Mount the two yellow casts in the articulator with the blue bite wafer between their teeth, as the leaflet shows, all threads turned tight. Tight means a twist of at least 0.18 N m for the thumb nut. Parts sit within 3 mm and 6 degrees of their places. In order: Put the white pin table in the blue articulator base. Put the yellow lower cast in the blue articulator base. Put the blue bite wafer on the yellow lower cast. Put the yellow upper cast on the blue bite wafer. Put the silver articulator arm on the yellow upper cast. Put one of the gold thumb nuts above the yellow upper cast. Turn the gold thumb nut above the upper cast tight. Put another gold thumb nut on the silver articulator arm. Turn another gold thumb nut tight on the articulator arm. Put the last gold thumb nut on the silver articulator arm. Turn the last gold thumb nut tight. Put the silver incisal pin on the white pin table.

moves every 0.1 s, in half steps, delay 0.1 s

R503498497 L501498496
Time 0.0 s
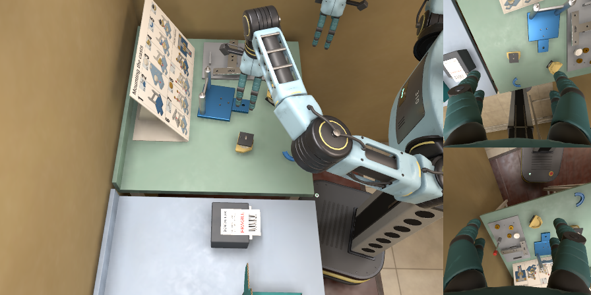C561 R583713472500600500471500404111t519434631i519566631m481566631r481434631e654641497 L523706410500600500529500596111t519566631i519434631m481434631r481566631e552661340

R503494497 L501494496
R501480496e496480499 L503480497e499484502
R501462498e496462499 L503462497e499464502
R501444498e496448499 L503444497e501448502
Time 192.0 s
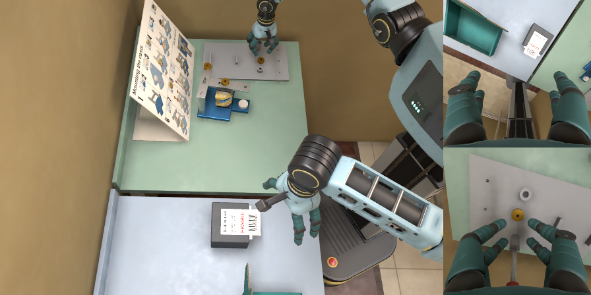C561 R541768501500600499403500477033t518475631i519525631m481524631r481476631e578647484 L539688317500600500456500590111t519566631i519434631m481434631r481566631e607644284

hold
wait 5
R500498500
hold
hold
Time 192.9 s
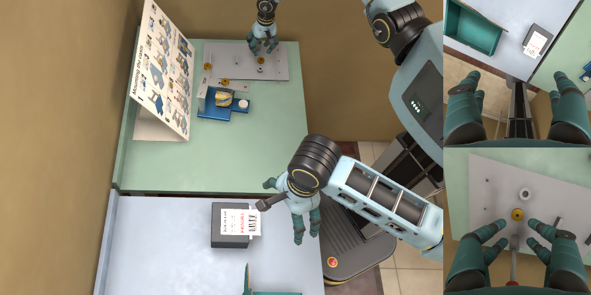C561 R541768501500600499403500477033t518475631i519525631m481524631r481476631e578647485 L539688317500600500456500590111t519566631i519434631m481434631r481566631e607644284

hold
R502522499
R502544501500498500500
R502556501
R502548501502498501500
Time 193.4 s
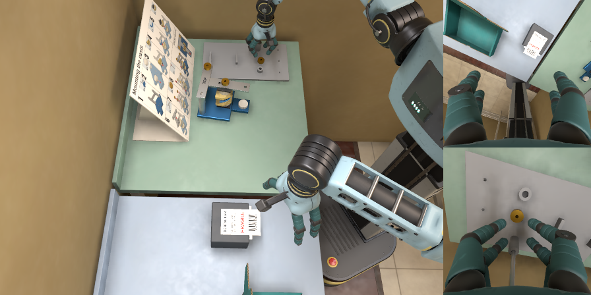C561 R541771501501600499403500476033t518475631i519525631m481524631r481476631e577650485 L539688317500600500456500590111t519566631i519434631m481434631r481566631e607644284

R502530499
hold
R502502499
hold
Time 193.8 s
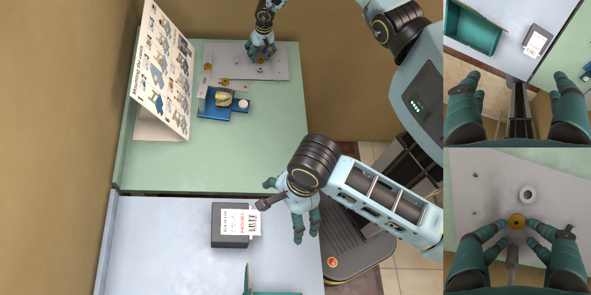C561 R541778501501600500403501475033t518475631i519525631m481524631r481476631e576656486 L538688317500600500456500590111t519566631i519434631m481434631r481566631e607644284

hold
R504498499t500505500i500494500m500495500r500505500
Ri500490500r500510500
Rt500506500m500495500r500506500
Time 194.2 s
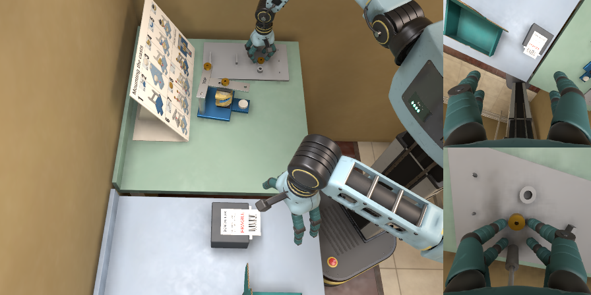C561 R541778501501600500403501475029t518477631i519523631m481523631r481478631e576656486 L539688317500600500456500590111t519566631i519434631m481434631r481566631e607644284

Rt500506500i500495500m500495500r500504500
Rt500501500i500501500m500495500r500503500
Rt501502499i500497499m500499500r500501500
Rt501505498i500490497m500494498r500506498
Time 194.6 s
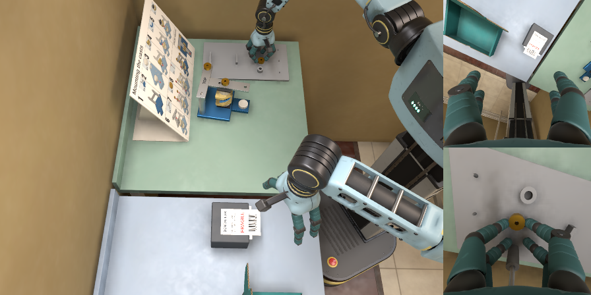C561 R541778501501600500403501475023t518480632i519520632m481517631r481484631e576656486 L539688317500600500456500590111t519566631i519434631m481434631r481566631e607644284

R502496499500498500500t500510496i500483494m500489495r500511495
R502474499500488500500t500512496i500480493m500486494r500515494
R502446499500472500500i500482493r500511495
R502414499500436500500i500481493r500506498
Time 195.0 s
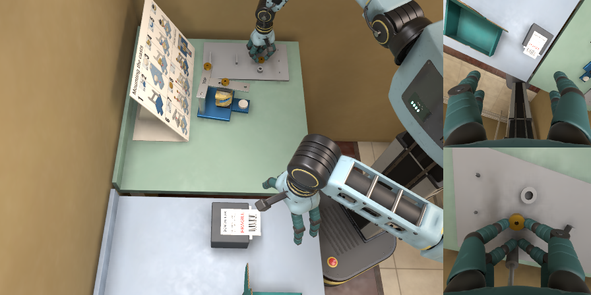C561 R541776501501600500404501472020t519481631i519518631m481507627r481494627e576655486 L538688317500600500456500590111t519566631i519434631m481434631r481566631e607644284

R502392499498402499500e537420496
R504378499498378499500e553418497
R504372499498368499500
R504372499500364500500
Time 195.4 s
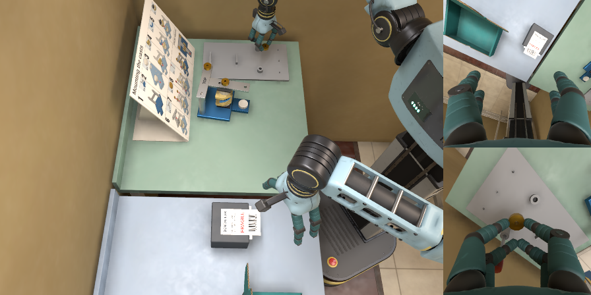C561 R541755501500600500443500418020t519481631i519517631m481507627r481494627e584638484 L539688317500600500456500590111t519566631i519434631m481434631r481566631e607644284

R504370499500362500500
R502370501500362500500
R502370501499362498500
R502372501499362498500
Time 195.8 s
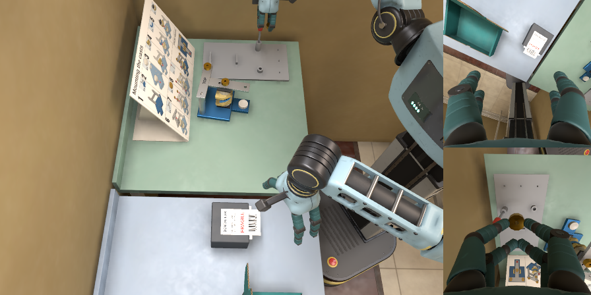C561 R541732501500600501521501402020t519481631i519517631m481507627r481494627e597628483 L539688317500600500456500590111t519566631i519434631m481434631r481566631e607644284

R502372499499362498500e572488503
R500378494500362500500
R493384488500362500500
R486396479500362500500
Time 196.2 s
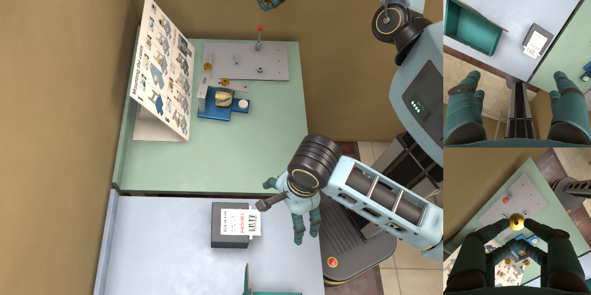C561 R540711500500600500586500449020t519481631i519517631m481507627r481494627e609626483 L539688317500600500456500590111t519566631i519434631m481434631r481566631e607644284

R477408472500362500500
R468422461500362500500
R458434452500362500500i501482492
R449448441500362500500i501482492
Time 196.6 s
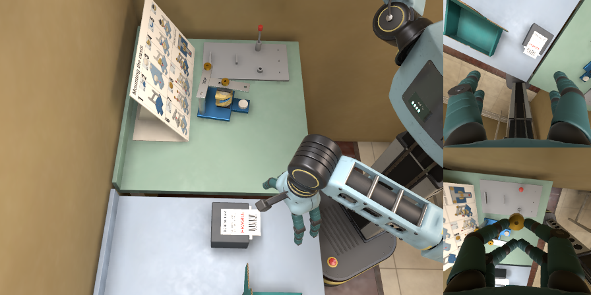C561 R536698496500600500598500519020t519481631i519517631m481507627r481494627e611628484 L539688317500600500456500590111t519566631i519434631m481434631r481566631e607644284

R443460433500362500500i501482492
R433472423500362500500i501482492
R428484415498362499500i501482493
R423492410498364499500i502482493
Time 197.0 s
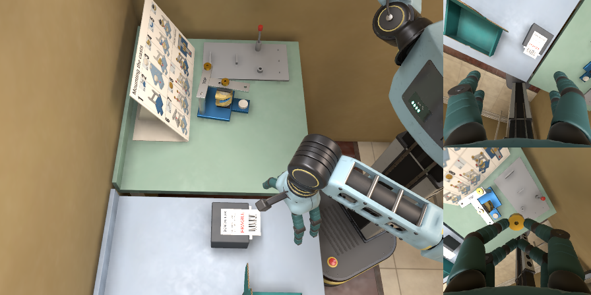C561 R523692482500600501543499590019t519481631i519517631m481507627r481494627e600635488 L539688317500600500456500590111t519566631i519434631m481434631r481566631e607644284

R423498410498368501500i502482493
R434498421499388502500i502482493
R448500436499410502500i502482493
R459498448499426502500i502482493e431574492
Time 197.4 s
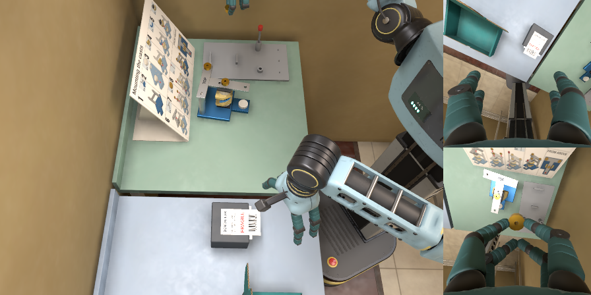C561 R512691469501600500480500598019t519481631i519517631m481507627r481494627e588643488 L538688317500600500456500590111t519566631i519434631m481434631r481566631e607644284

R464498454499434502500i502482493e439568488
R463500455498432501500i502482493e449514476
R461506455500426500500i502482492e460458465
R457506447499418502500i502482492e461432455
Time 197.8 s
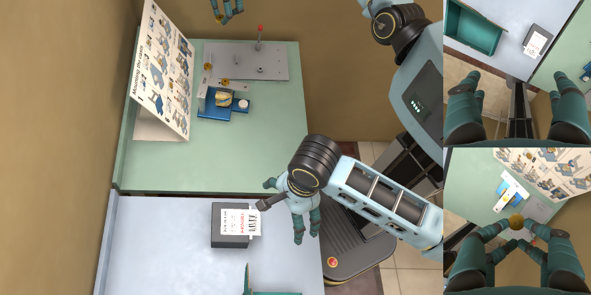C561 R504692461501600500437501577019t519481631i519517631m481507627r481494627e576649484 L538688317500600500456500590111t519566631i519434631m481434631r481566631e607644284

R454512438499404502500i502482492
R449522434498386501500i502482493
R449540434498388501500i502482493
R452558439498408501500i502482493
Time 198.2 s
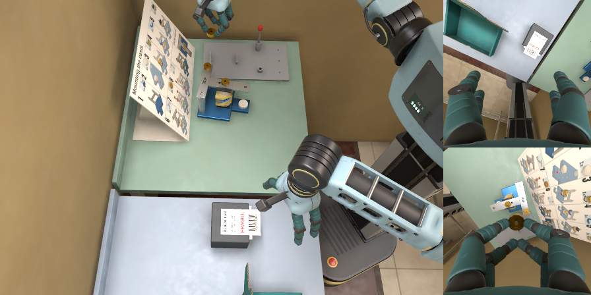C561 R495696450501600501403501526019t519481631i519517631m481507627r481494627e567640475 L539688317500600500456500590111t519566631i519434631m481434631r481566631e607644284

R459578450497440503500i502482493
R469594459i503482493
R480608471i503482493
R491614483i503482492
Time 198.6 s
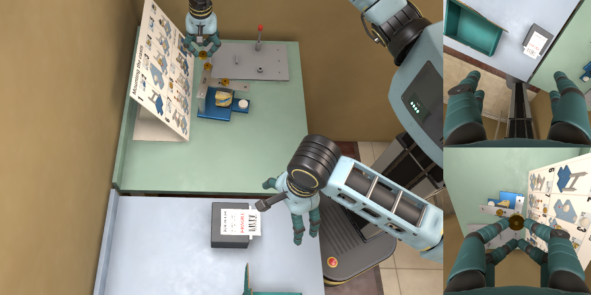C561 R489709443501600500400501500019t519481631i519517631m481507627r481494627e561641469 L538688317500600500456500590111t519566631i519434631m481434631r481566631e607644284

R498616491499500502500i503482492
R503612497i503482492
R502594499i503482493
R502566499i503482493
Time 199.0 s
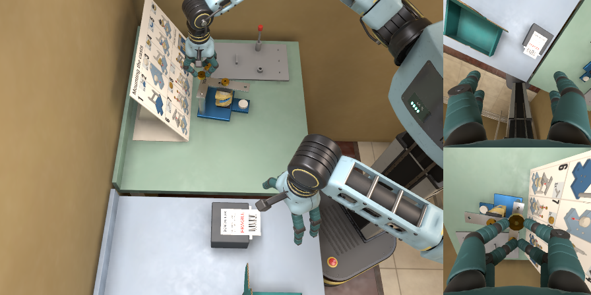C561 R488732442501600500400501499019t519481631i519517631m481507627r481494627e555648464 L538688317500600500456500590111t519566631i519434631m481434631r481566631e608644284

R502536499i503482493
R505514497i503482493
Ri503482493
Ri503482493
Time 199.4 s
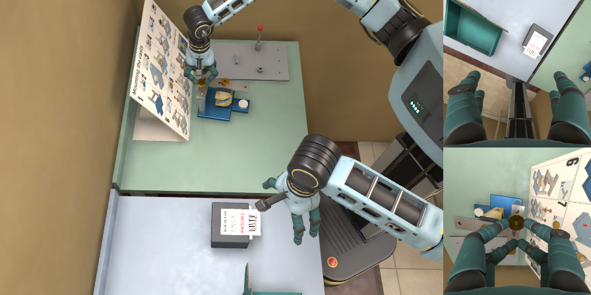C561 R488737442501600500400501500019t519481631i519517631m481507627r481494627e554649463 L539688317500600500456500590111t519566631i519434631m481434631r481566631e608644284

Ri503482493
Ri503482492
Rt499511496i503482492
Ri503482492
Ri504482493
Ri504482493
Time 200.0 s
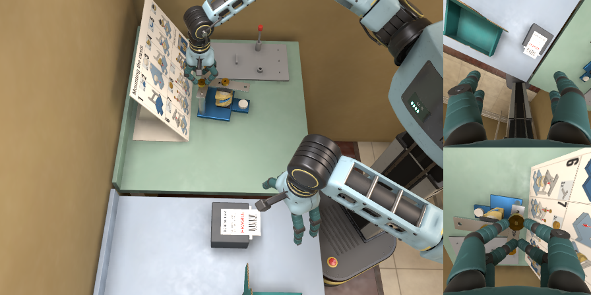C561 R488737442501600500400501500019t518481631i519517631m481507627r481494627e554649464 L538688317500600500456500590111t519566631i519434631m481434631r481566631e607644284

Ri504482493
Ri504482493
Ri504482492
Ri503482492
R504500499i503482493
R502504499i503482493
R502508499i503482493
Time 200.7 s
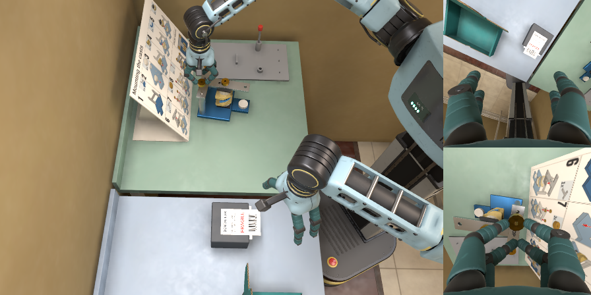C561 R488737442501600500400501500019t518481631i519517631m481507627r481494627e554649464 L538688317500600500456500590111t519566631i519434631m481434631r481566631e607644284

R502510499i503482493
R502510501i503482492
R500508500i503482492
R502508501i503482493
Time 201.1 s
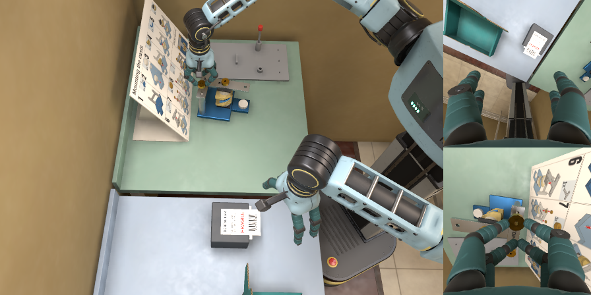C561 R487739442501600500400501500019t518481631i519517631m481507627r481494627e554650463 L538688317500600500456500590111t519566631i519434631m481434631r481566631e607644284

R502510499i503482493
R504510499i503482493
R504510499i503482493
R504510499i503482493
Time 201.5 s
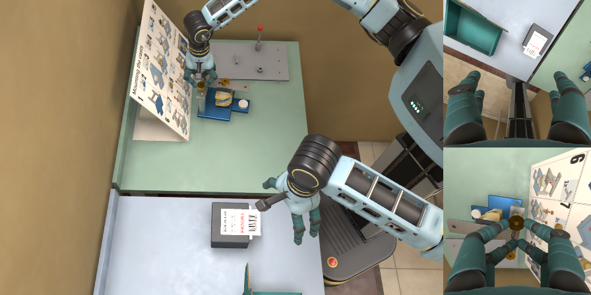C561 R487741442501600500400501500019t518481631i519517631m481507627r481494627e553651462 L539688317500600500456500590111t519566631i519434631m481434631r481566631e607644284

R504510499i503482492
R502510499i503482492
R502510499i503482493
R504510499i503482493
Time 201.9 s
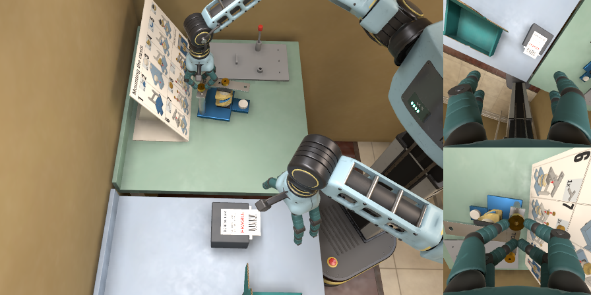C561 R487743442501600500400501500019t518481631i519517631m481507627r481494627e552652461 L539688317500600500456500590111t519566631i519434631m481434631r481566631e607644284

R504508499i503482493
R504508499i503482493
R504508499i503482493
R504510499i503482493
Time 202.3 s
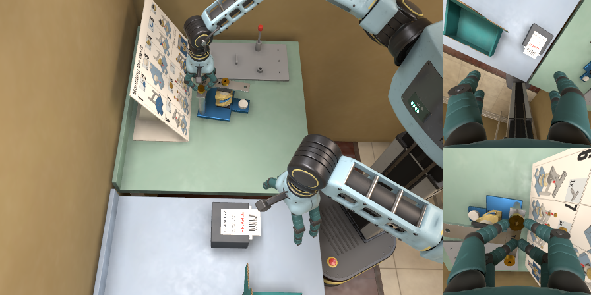C561 R487745442501600500400501500019t518481631i519517631m481507627r481494627e552653461 L539688317500600500456500590111t519566631i519434631m481434631r481566631e607644284

R504510499i503482492
R502510499i503482492
R502510499i503482493
R504508499i503482493
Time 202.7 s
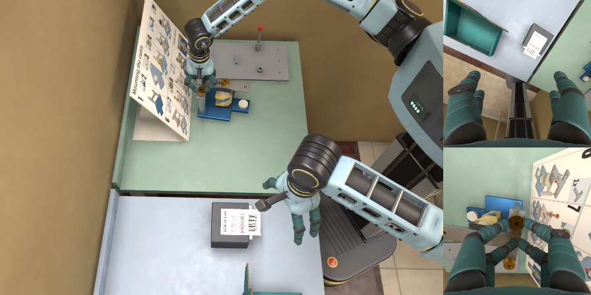C561 R487748442501600500400501500019t518481631i519517631m481507627r481494627e551654460 L539688317500600500456500590111t519566631i519434631m481434631r481566631e607644284

Ri503482493
Ri503482493
Ri503482493
Ri503482493
Ri503482493
R504500499500510500500i503482493
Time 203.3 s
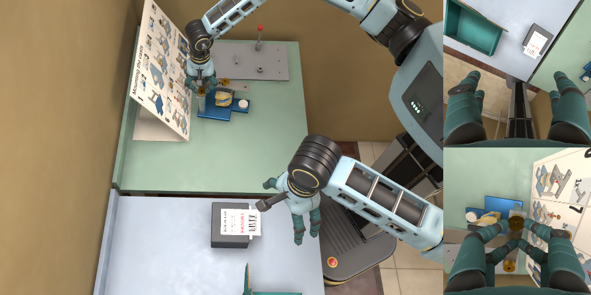C561 R487748442500600499400500500019t518481631i519517631m481507627r481494627e551654460 L539688317500600500456500590111t519566631i519434631m481434631r481566631e607644284

R506500500502526501500i503482493
R511500499502552501500i503482493
R517500499502582501500i503482493
R520502496500606500500i502482493
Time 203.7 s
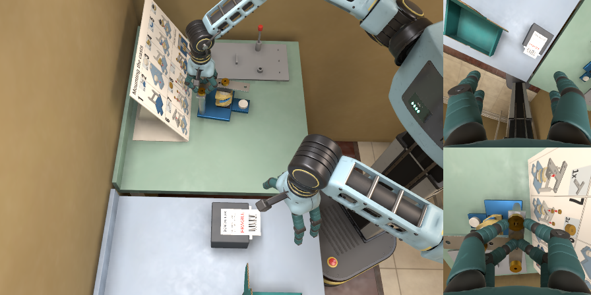C561 R488748442500600500402500519019t518481631i519517631m481507627r481494627e551654460 L539688317500600500456500590111t519566631i519434631m481434631r481566631e607644284

R523502494500622500500t501512497i502482493
R522502490500630500500i502482493
R521502486500632500500i502482493
R516502482500634500500i502483493
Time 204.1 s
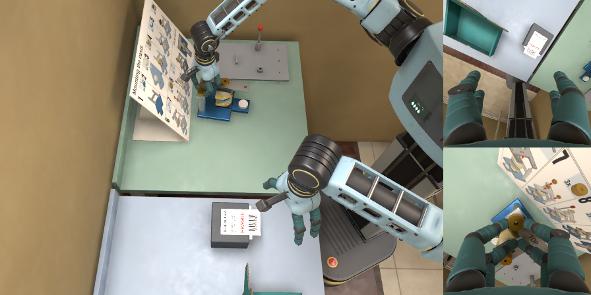C561 R491748440500600499438500579019t518481631i519517631m481507627r481494627e552650460 L539688317500600500456500590111t519566631i519434631m481434631r481566631e607644284

R512502481501634498500i502482493
R508502480501634498500i502482493
R504502478501634498500i502483493
R500502479501634498500i503483493
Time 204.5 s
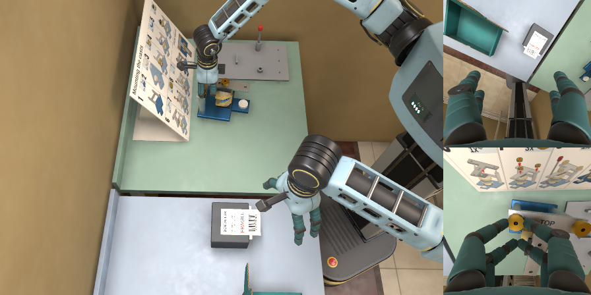C561 R492749436499600499522501597019t519481631i519516631m481507627r481494627e550645454 L539688317500600500456500590111t519566631i519434631m481434631r481566631e607644284

R498502480501634498500i503483493
R493502483501634498500i503483493e485504466
R490502486500634500500i503483493e486514479
R486502490500634500500i503483493e488518484
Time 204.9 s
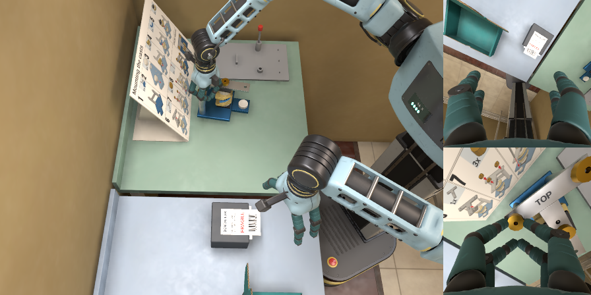C561 R491748433500600500580500560019t519481631i519516631m481507627r481494627e549644449 L539688317500600500456500590111t519566631i519434631m481434631r481566631e607643284

R485502493500634500500i503483493e486520483
R484502497501634498500i503483493e488522484
R483502501501634498500i503483493e490522484
R484502504500628500500i503483493e490524491
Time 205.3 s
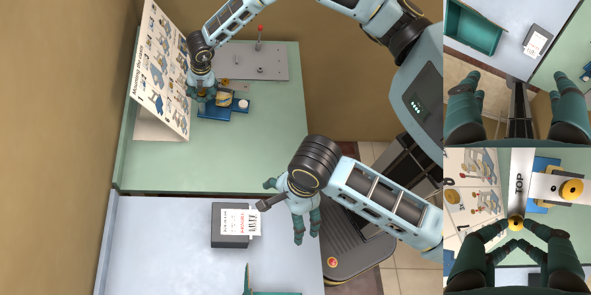C561 R487749432500600500597500476019t518480631i519516631m481507627r481494627e547646446 L539688317500600500456500590111t519566631i519434631m481434631r481566631e607643284

R488502507500618500500i503483493e492520491
R493502508498588499500t500512496i503483493
R498502506498552499500i503483493
Ri503483493
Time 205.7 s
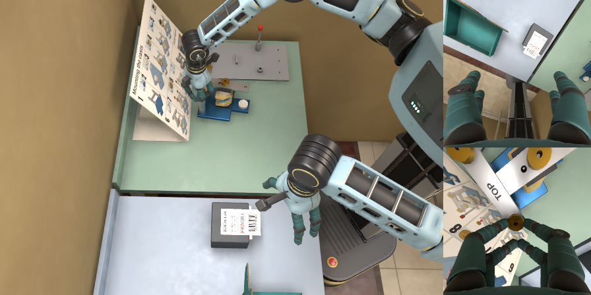C561 R484749433500600500569500428019t518481631i519516631m481507627r481494627e546648445 L539688317500600500456500590111t519566631i519434631m481434631r481566631e607643284

Ri503483493
R506502500i503483493
Ri503483493
Ri503483493
R506502500500500500500i503484494
R506500502t500506498i502492497m500498499r500502499
R503498503500504500500t500499500i500501500m500501500r500499500
R503496505500510500500t500497500i500502500m500502500r500497500
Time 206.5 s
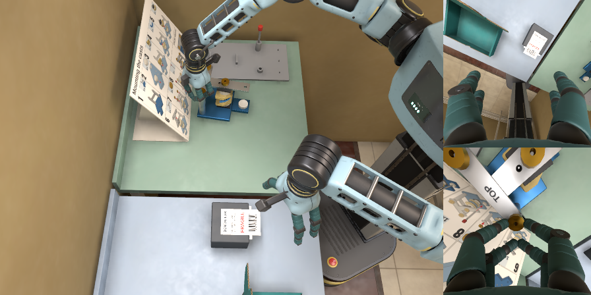C561 R484748434500600500567500426021t518480631i519518631m481508627r481494627e546648445 L539688317500600500456500590111t519566631i519434631m481434631r481566631e607643284

R501496504500516500500t500495500i500504500m500504500r500496500
R500496506500534500500t500494500i500505500m500509502r500489502
R498496508500558500500t500498500i500505500m500511503r500487503e498510499
R497496510500580500500m500511503r500488503
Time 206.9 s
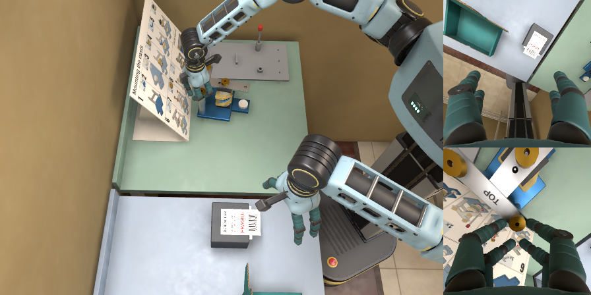C561 R484748435500600500552500414032t518475631i519523631m481515629r481486629e546648445 L539688317500600500456500590111t519566631i519434631m481434631r481566631e607643284

R498496512500588500500i500501500m500508502r500491502
R501496511500572500500m500505501e497506497
R503496505500542500500m500503501r500497501e500504500
Rm500502501
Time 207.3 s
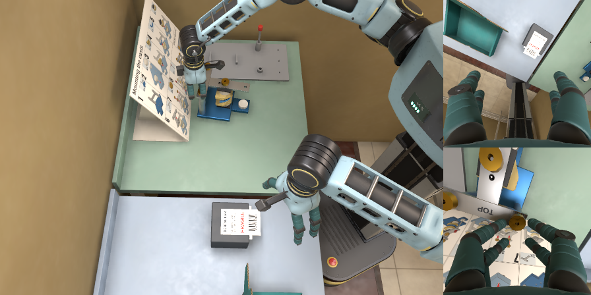C561 R483748437500600500513500401032t518476631i519524631m481522630r481478630e546649445 L538688317500600500456500590111t519566631i519434631m481434631r481566631e607643284

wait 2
Rt500502500i500499500m500499500r500501500
R502500499502498501500t500505500i500495500m500495500r500505500
R503500497502494501500t500505500
R504500495499484502500t500505500i500495500m500495500r500505500
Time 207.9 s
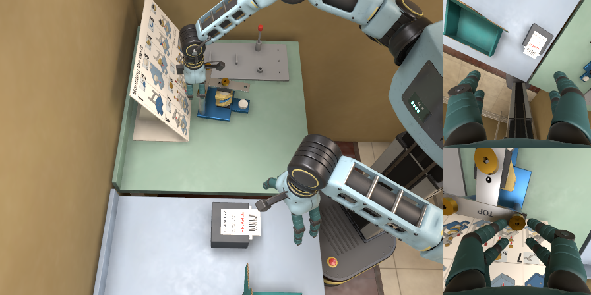C561 R483748437501600500509500400029t518478631i519523631m481522631r481478631e546649445 L539688317500600500456500590111t519566631i519434631m481434631r481566631e607643284

R504498493499474502500t500505500i500495500m500495500r500505500
R506498495500470500500t500501500i500495500m500495500r500505500
R506498495500472500500t500503499i500496499m500496499r500504499
R506498495500482500500t500507497i500489496m500491496r500508496
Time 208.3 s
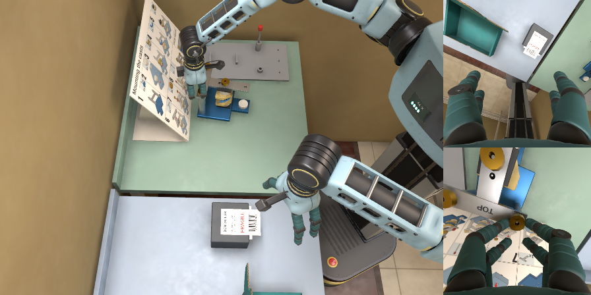C561 R483748436500600500522500402022t518481632i519519632m481516631r481484631e546649445 L539688317500600500456500590111t519566631i519434631m481434631r481566631e607643284

Rt500512495i500484493m500487494r500513494
hold
Rt500512496i500483494m500491497r500509497
hold
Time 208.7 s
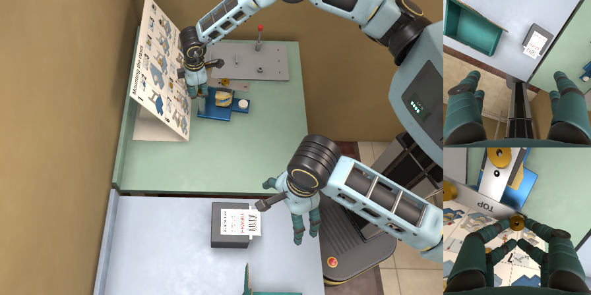C561 R483748436500600500529500404019t518482631i519518631m481506627r481493627e546649446 L538688317500600500456500590111t519566631i519434631m481434631r481566631e607643284

Rm500495498
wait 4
R507496498
hold
hold
hold
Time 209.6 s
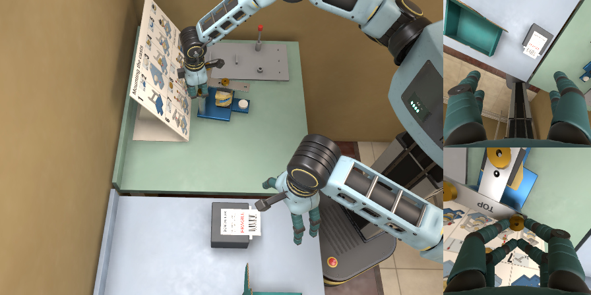C561 R483748436500600500529500404019t518482631i519518631m481506628r481494627e546649446 L538688317500600500456500590111t519566631i519434631m481434631r481566631e608643284

R504496499500502500500t500509497i500488495m500496498r500504498
R504496499500504500500t500503499i500496498m500499499r500501499
R504496501500510500500t500499500i500501500m500501500r500499500
R504496501500520500500t500497500i500503500m500503500r500497500
R505496506500544500500t500495500i500505500m500505500r500495500
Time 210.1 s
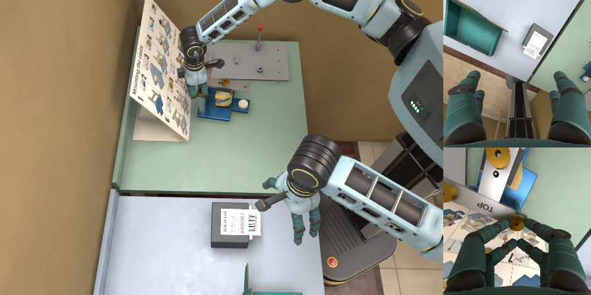C561 R483748436500600500527500404021t518481631i519519631m481507628r481493627e546649446 L538688317500600500456500590111t519566631i519434631m481434631r481566631e608643284

R503498509500570500500t500494500i500506500m500512502r500488502e499506498
R504498514500586500500t500496500i500504500m500513503r500487503e499506502
R506498514500586500500t500499500m500511503r500489503e499504502
R505498510500560500500t500501500m500507502r500493502
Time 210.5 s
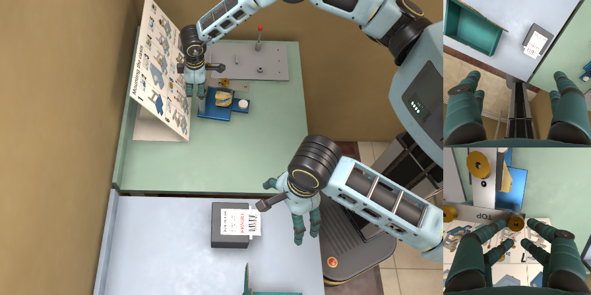C561 R483748437500600500486500401033t518475631i519524631m481518630r481482629e546649446 L539688317500600500456500590111t519566631i519434631m481434631r481566631e607643284

R505498504500532500500m500504501r500496501
Ri500499500
Rm500502500
hold
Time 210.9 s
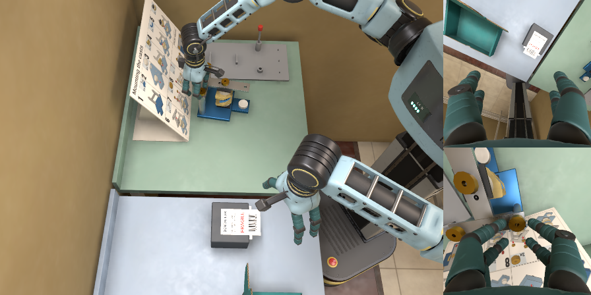C561 R484748438500600500466500406032t518476631i519524631m481523631r481477631e546648446 L539688317500600500456500590111t519566631i519434631m481434631r481566631e607643284

hold
Rr500499500
hold
R502496499502498501500t500505500i500495500m500495500r500504500
R502496499502496501500
R502496499500488500500t500505500i500495500
